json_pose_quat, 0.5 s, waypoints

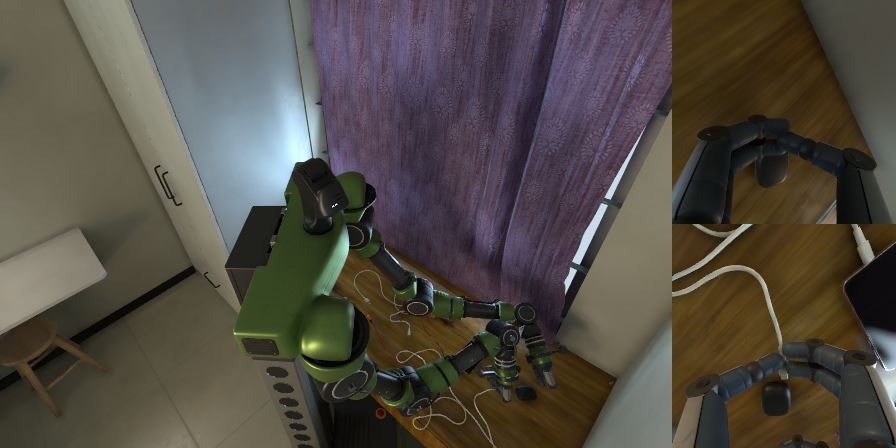R 541 17 41, -1 6 -100, -22 97 6, 0, tips 0 -9 129, 12 7 130, -12 9 131. L 700 30 52, 30 -38 -87, 6 -90 42, 0, tips 0 2 125, 12 -3 129, -12 -3 129. Base. Camera 192 -611 1279, -15 76 -64, 99 11 -9
{"right": {"position": [0.541, 0.017, 0.041], "rotation": [0.002, 0.109, -0.993, -0.032], "gripper": 0.000, "thumb": [0.000, -0.009, 0.129], "index": [0.012, 0.007, 0.130], "middle": [-0.012, 0.009, 0.131]}, "left": {"position": [0.700, 0.030, 0.052], "rotation": [0.208, 0.965, 0.064, 0.144], "gripper": 0.000, "thumb": [0.000, 0.002, 0.125], "index": [0.012, -0.003, 0.129], "middle": [-0.012, -0.003, 0.129]}, "base": [0.000, 0.000, 0.000]}

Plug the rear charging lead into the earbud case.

{"right": {"position": [0.558, 0.009, 0.024], "rotation": [0.004, 0.074, -0.997, -0.032], "thumb": [0.000, 0.003, 0.121], "index": [0.012, 0.001, 0.127], "middle": [-0.012, -0.002, 0.124]}, "left": {"position": [0.705, 0.019, 0.043], "rotation": [0.211, 0.965, 0.066, 0.140], "thumb": [0.000, 0.004, 0.127], "index": [0.012, -0.004, 0.130], "middle": [-0.012, -0.004, 0.130]}, "base": [0.000, -0.001, 0.000]}
